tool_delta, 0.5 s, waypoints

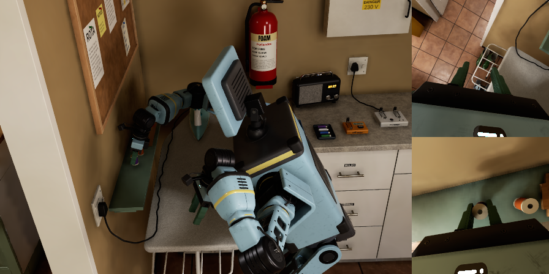R -374 1061 1570, -34 94 0, 1 0 100, 28. L -89 932 1052, -41 90 -10, -25 0 97, 50. Base. Camera 2095, -3 52 85, 100 6 0

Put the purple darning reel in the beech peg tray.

R506564450500500500472 L500500500500500500500 B500500500
